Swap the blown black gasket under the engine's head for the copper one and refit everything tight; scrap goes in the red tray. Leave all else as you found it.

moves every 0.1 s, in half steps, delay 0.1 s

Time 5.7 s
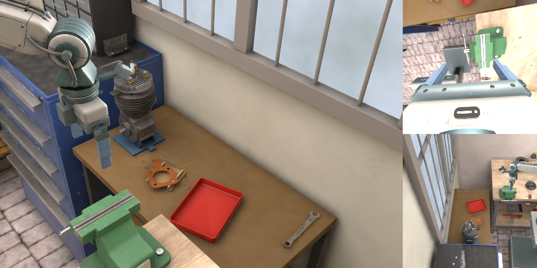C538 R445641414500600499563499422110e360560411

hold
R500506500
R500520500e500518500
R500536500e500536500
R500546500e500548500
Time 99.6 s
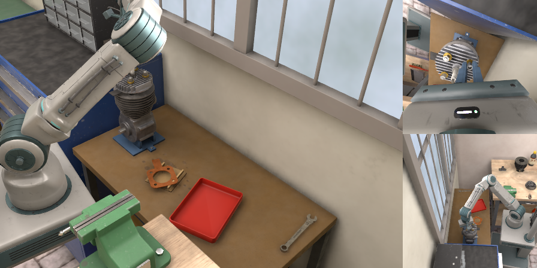C538 R448670555500600501532499595012e465603469

R501500496501386498500
R503500497501386498500e532550511
R503500497501392498500
R501498496498430499500
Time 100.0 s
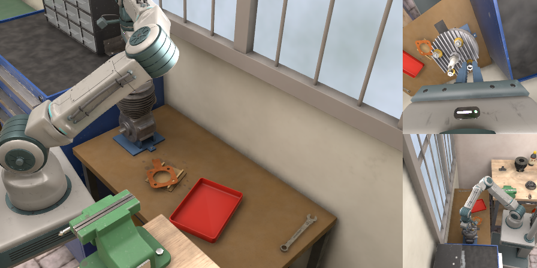C538 R448670555500600501454499589012e472613470

R501494496498472499500
R501492496
hold
hold
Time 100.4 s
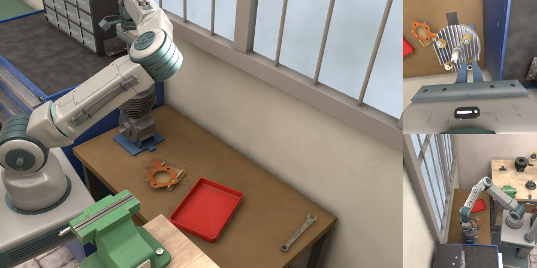C538 R448668555500600501436499577012e474616471

hold
R503486497
R508472495498506499500
R530466490500524500500
R553472484500546500500e496484471
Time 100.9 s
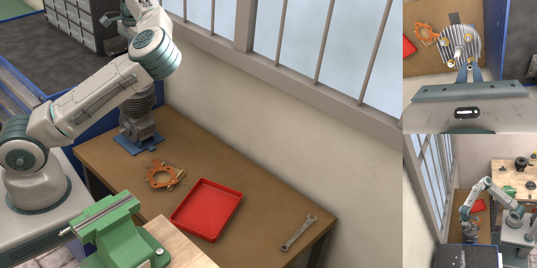C538 R450665554500600500439500579012e473614470

R573488477499566502500e499488463
R582504476500578500500e500488461
R580520477498582499500e499488465
R573528479498580499500e500492472
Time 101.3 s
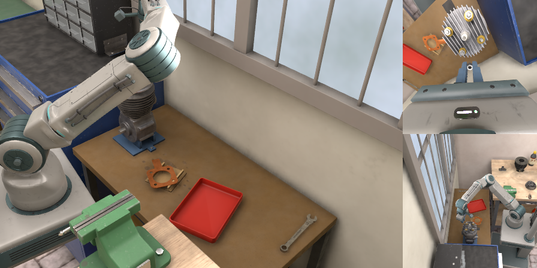C538 R465663550500600500482500598012e473611463

R565538482500580500500e501496477
R561544481500576500500e502500479
R559560482500548500500e513516484
R558576484500520500500e523534485
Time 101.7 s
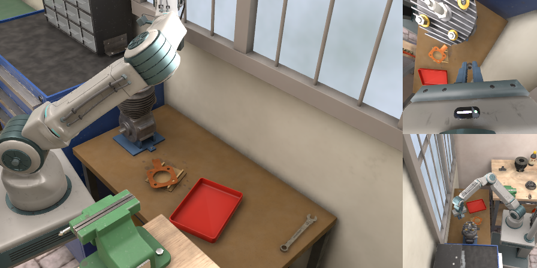C538 R478671546500600500535500594012e473611458

R548594487e530546490
R539604489e528550494
R527608491e527550498
R517612494e525552501
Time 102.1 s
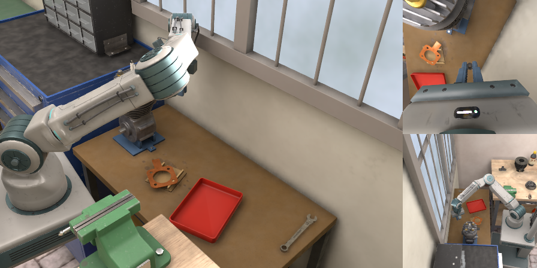C538 R486688543500600500538500592012e478619456

R510612497e523552507
R504612500e522554511
R502612501e520556514
R500608500e518556514
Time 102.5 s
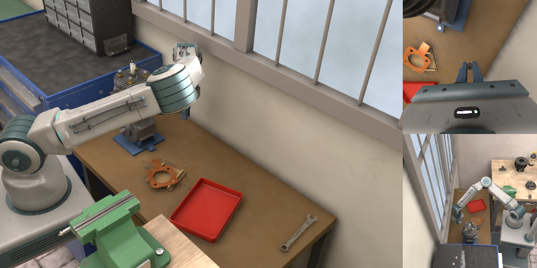C538 R489714542500600500538500593012e483630458

R500594500e515550512
R500574500
R500552500
R500536500
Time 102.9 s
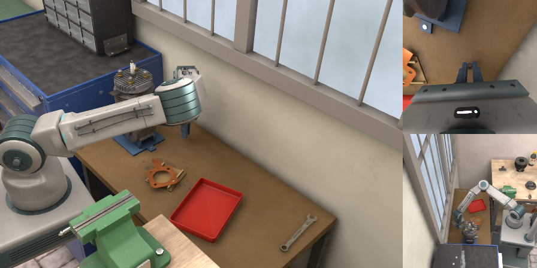C538 R489732542500600500538500593012e486640461

R500520500
R500508500
R500502500
hold
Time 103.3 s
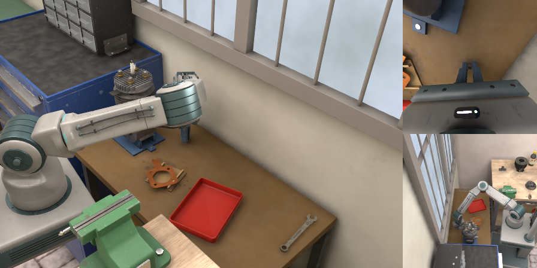C538 R489736543500600500538500593012e487643462

hold
R500502500
R500504500
R500508500
R500508500
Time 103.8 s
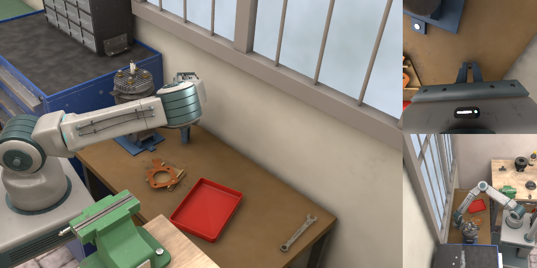C538 R489737542500600500538500593012e487643462

R500508500
R500508500
R500500500
hold
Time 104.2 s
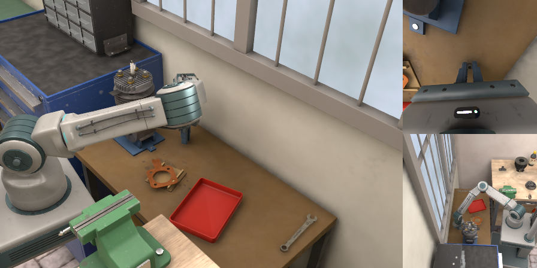C538 R489738542500600500538500593012e487643462

hold
hold
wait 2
R500500500500500500515
hold
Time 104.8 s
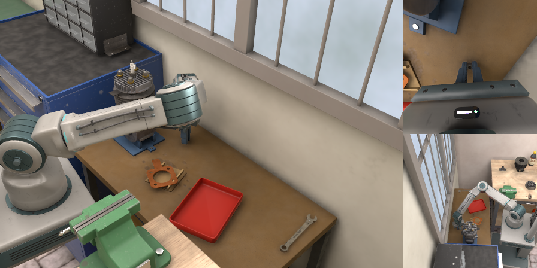C538 R489738543500600500538500593012e487643462

hold
hold
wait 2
R500484500
R500466500500502500500
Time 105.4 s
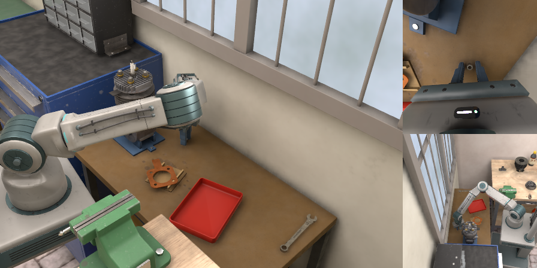C538 R489738543500600500538500593027e487643462

R501438498500510500500
R498416499500520500500e488452487
R498398499500526500500e485444483
R498394499500526500500e480440486
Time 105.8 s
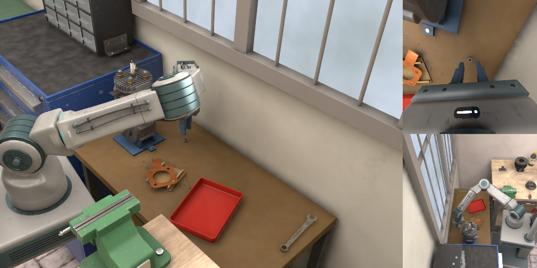C538 R489724543500600500546500589027e485636460

R500390500500526500500e477438489
R500390500500528500500e474440490
R498390499499528502500e473442492
R493392502499528502500e472444495
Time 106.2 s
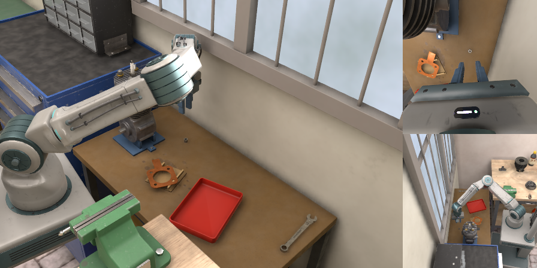C538 R489701542500600501563499578027e481624457

R485392505499528502500e468444498
R478392507498530499500e465444501
R469396507498532499500
R459402512500534500500
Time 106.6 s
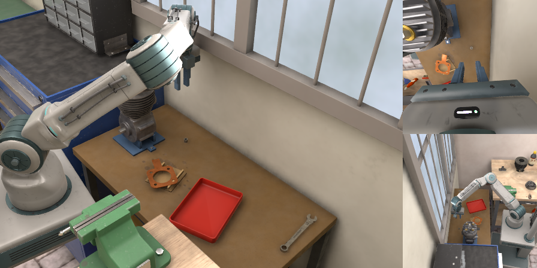C538 R486679543500600500577500563027e474612456

R444412517499536502500
R432422521499538502505
R420438524500538500500e455454521
R411452525498538499500e456460524
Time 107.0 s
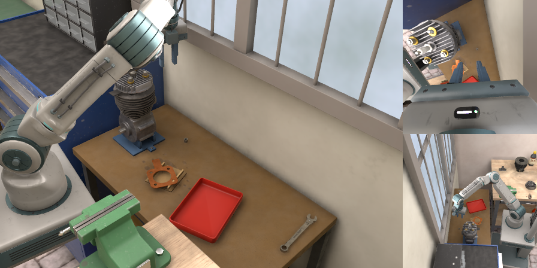C538 R474662547500600500591500541032e465600459

R403468529499536502500
R402484531499536502500
R416520523500534500500
R438552517500532500500
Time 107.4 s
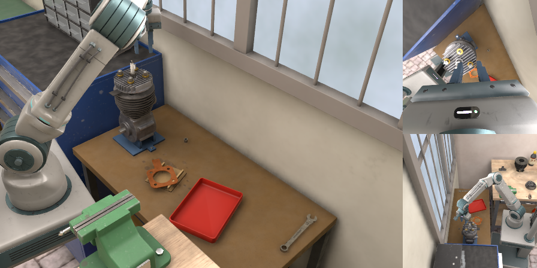C538 R454656553500600500599500516032e455592464

R469566509499524502500e502506518
R490560505499516502500e512514513
R500544500
R500524500
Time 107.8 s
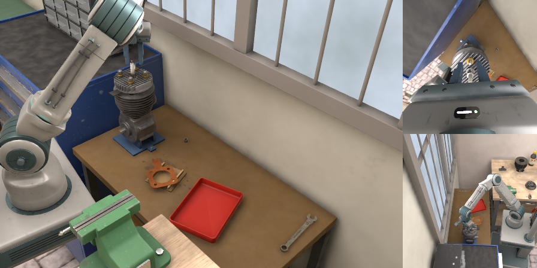C538 R448668555500600500600500501032e454592469

R498510499
R500504500
hold
R502500501
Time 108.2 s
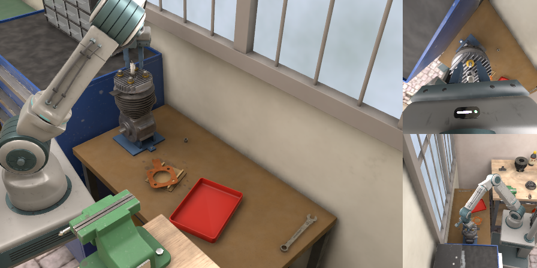C538 R448671555500600500600500501032e455593469

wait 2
R500504500
R500508500
R500512500
R502510501
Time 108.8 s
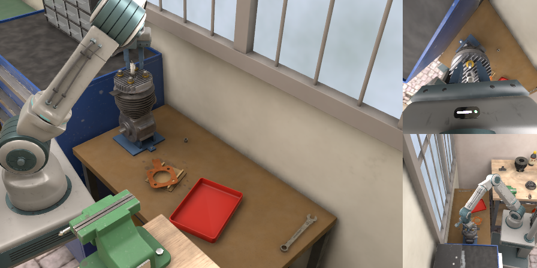C538 R448671555500600500600500501032e455593469

R502506501
hold
hold
R498500499500500500486
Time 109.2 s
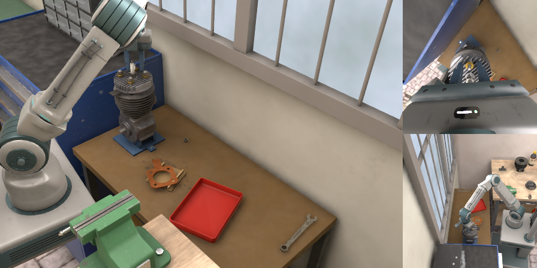C538 R448673555500600500600500501032e455594470

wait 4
R501500498500500500497
hold
hold
R500500500
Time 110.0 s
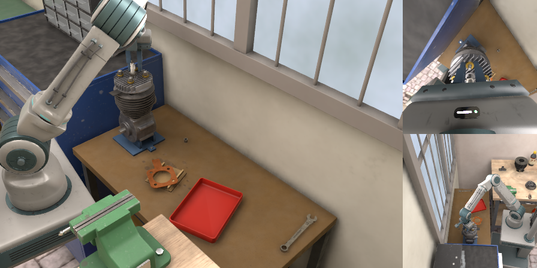C538 R448673555500600500600500501020e455593470

R500492500
R500480500
R500466500500502500500
R500454500500504500500
R507442494500512500500e484484485
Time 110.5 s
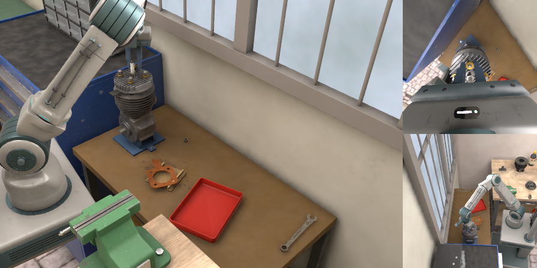C538 R448669555500600500600500501020e454592469

R517428485500522500500e480478475
R538440468500530500500e480476462
R561470449500532500500e487480450
R579502436500534500500e497490443
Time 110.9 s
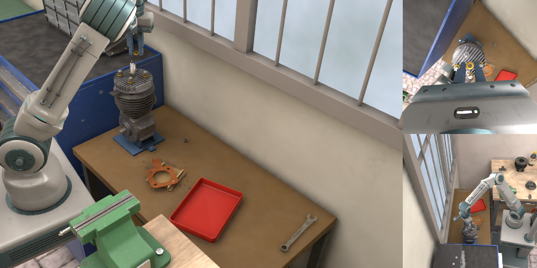C538 R452657552500600500599500487020e450588464

R583522431500536500500e502494445
R577536435500536500500e504498452
R570548441500538500500e506502462
R563560447500538500500
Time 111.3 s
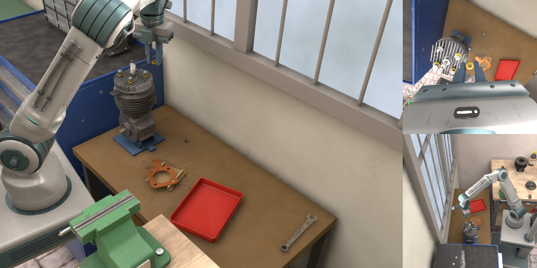C538 R468660538500600500593500463020e450586453

R554572455500538500500
R545584462498538499500
R538596470498538499500e528522500
R528602479500534500500e534526507
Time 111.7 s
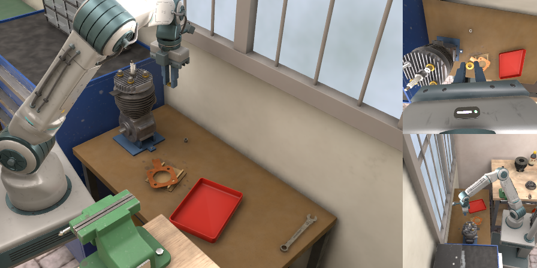C538 R478672530500600501582501442020e452588449

R519606484500532500500e535530514
R513606490500532500500e534530522
R506608496500530500500e534534528
R503608499500528500500e534536535
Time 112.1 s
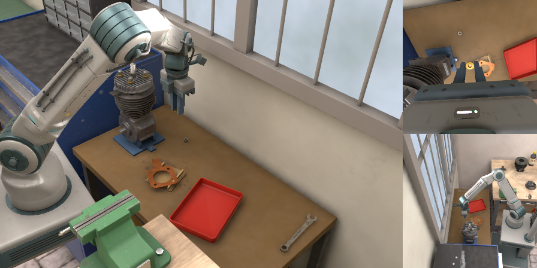C538 R484696525500600500563500422020e460594452

R500610500500528500500e534540539
R500608500500530500500e533544541
R500606500500528500500e533546543
R500596500501524498500e527544541
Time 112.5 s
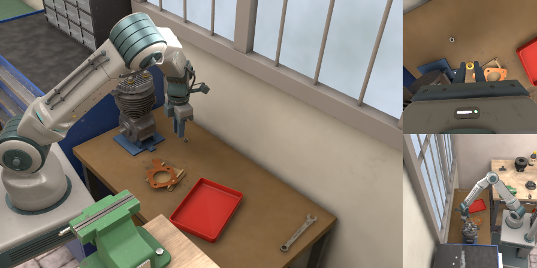C538 R484716525499600500548500412020e467603460

R500578500501518498500
R500556500500510500500
R500538500500504500500
R500526500
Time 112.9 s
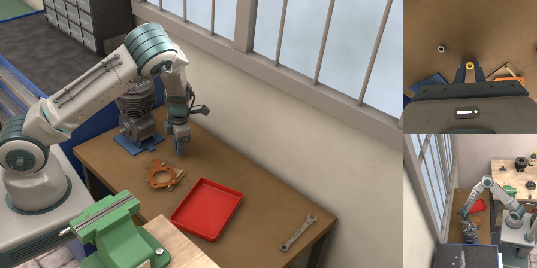C538 R484734525500600500534500406020e472611467

R500512500
R500508500
hold
hold
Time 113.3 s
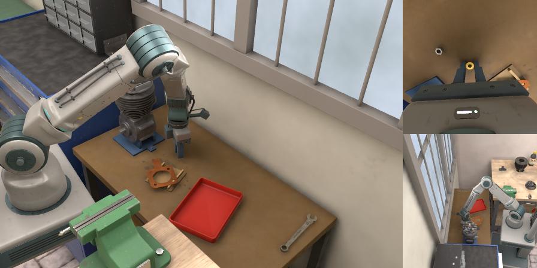C538 R484738525500600500533500406020e472612469

R500500500500500500500
hold
hold
R500500500
R500500500500500500513
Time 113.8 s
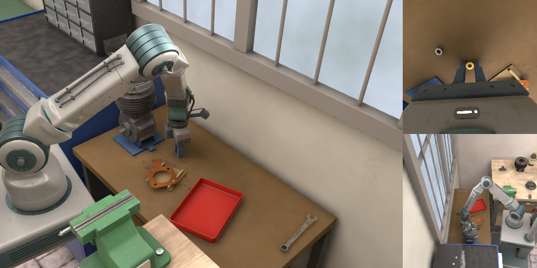C538 R484738525501600500533499406020e472612469

hold
hold
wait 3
R500488500502500501500
R500470500
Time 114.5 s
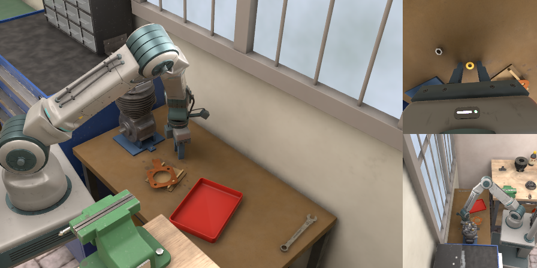C538 R484738525501600500533499406033e472612469

R501436498
R500410500
R500392500e465446456
R500388500
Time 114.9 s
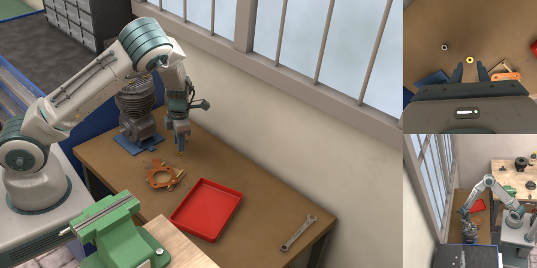C538 R484726525501600500533500406033e468605464

R498386499499500502500
R497386501
R493386502e452454468
R486388503e451456472
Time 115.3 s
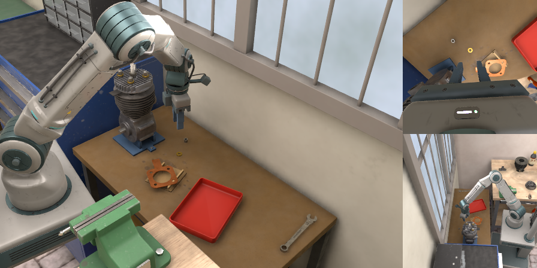C538 R484703525500600500533500406033e459594457

R476390506e446456479
R467394508e443458486
R457406511
R453420512500504500491
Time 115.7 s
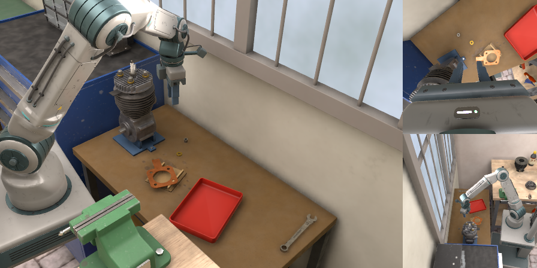C538 R480683526500600500533500406033e448585452

R452440513500530500500
R454456512499560502500
R454468512499578502500e444474517
R452474513499582502500e445478515
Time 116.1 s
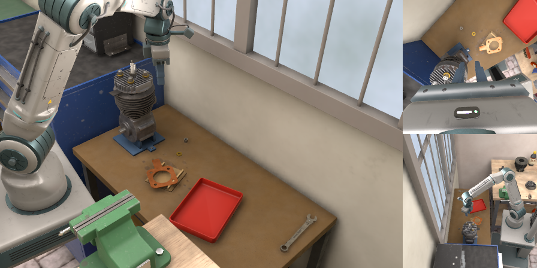C538 R471667528500600501520500402024e435578453

R448480512499582502500e444480517
R443484514499582502500e444482517
R440490515499580502500e447486514
R440496515500578500500e454490512
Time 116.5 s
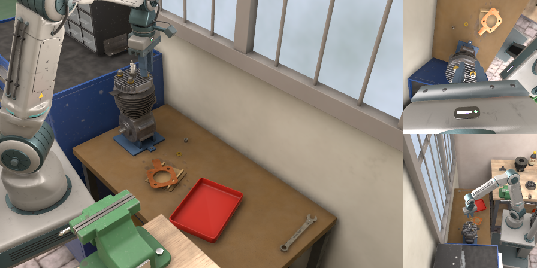C538 R459662531500600500456500410024e423573456

R447512514500564500500e472494513
R460526510500544500500
R479530505499524502500
R493522502
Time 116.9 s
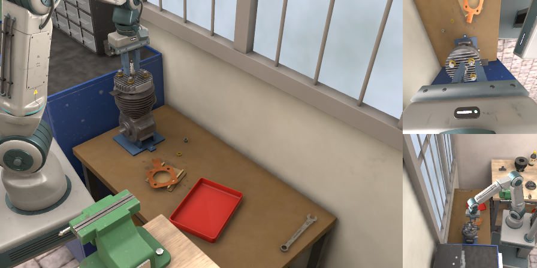C538 R448664534500600500422500438024e417572459

R499512502
R500506500
hold
hold
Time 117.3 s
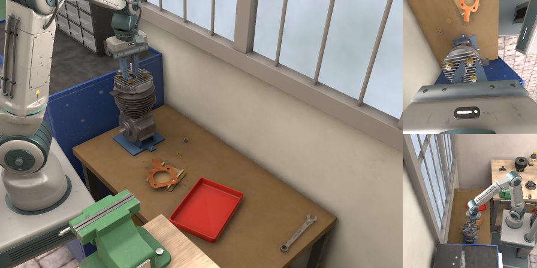C538 R447667535500600500419500441024e418572459

hold
R500508500
R500518500
R500522500
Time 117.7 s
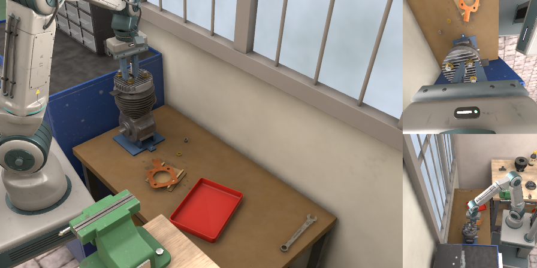C538 R447668534500600500419500441024e418572459

R502520501
R500512500
hold
hold
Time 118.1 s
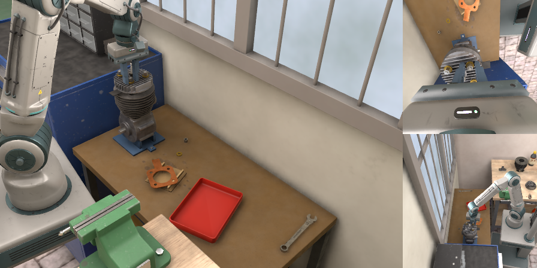C538 R447672534499600500419500441024e421573460

R500500500500500500476
hold
hold
hold
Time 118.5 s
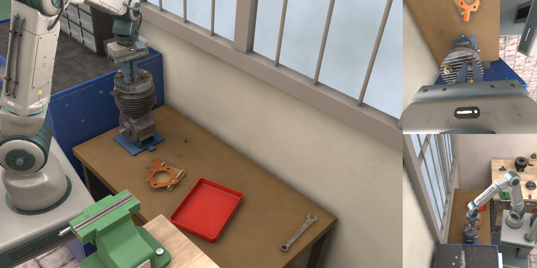C538 R447671535500600500419500441012e421573460

R500502500500492500500
R500502500500456500500
R500502500501416498500
R500502500501394498500e528508487
R500502500501390498500
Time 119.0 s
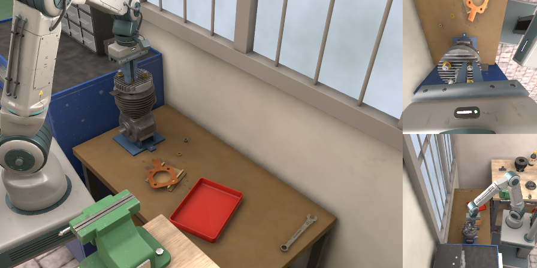C538 R447671535500600500439500421012e422573460

R498500499500388500500
R499500497502388501500e541514482
R499500497502388501500
R499500497502388501500e556522477
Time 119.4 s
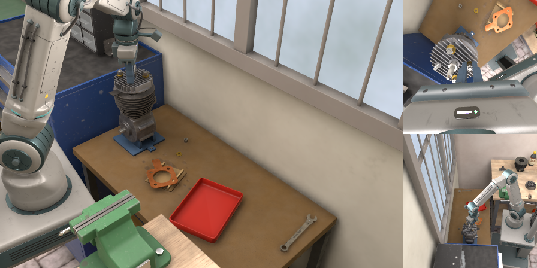C538 R448671535500600500502500400012e429576457

R499500497502386501500
R500500496502388501500e565532476
R500500496502388501500
R500500496502388501500e571544478
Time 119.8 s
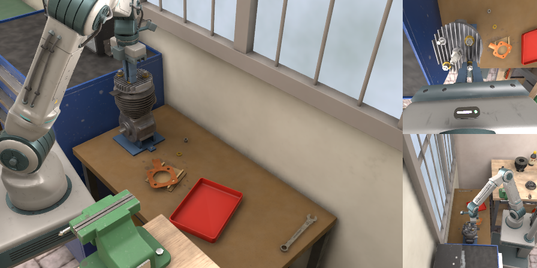C538 R447671535500600500579500438012e441581453

R500500494502388501500
R500500494502388501500e569552484
R500500494502388501500
R500500494502388501500e566558491
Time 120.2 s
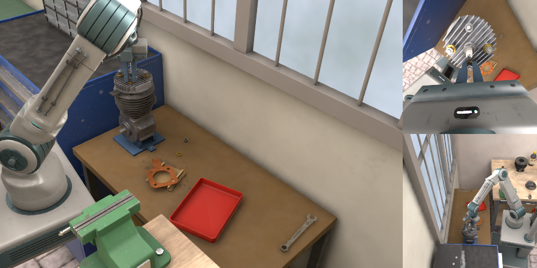C538 R447671535500600500599500511012e454590450

R500498494500388500500
R502498494500388500500
R503498493500388500500e553562501
R503498493500388500500e551564503
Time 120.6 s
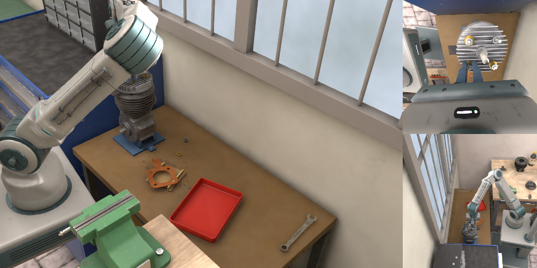C538 R447672535500600500562500578012e466601450

R503498493502388501500e545562505
R504498495502390501500e540560507
R504498495502390501500
R504498495501396498510
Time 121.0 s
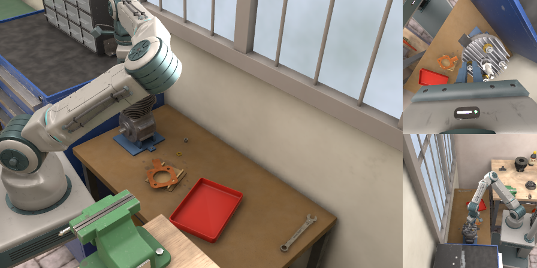C538 R447672535500600500490500599012e475613451

R504498495501432498500
R501500496502472501500e512520502
R500500500
R500500500500506500500
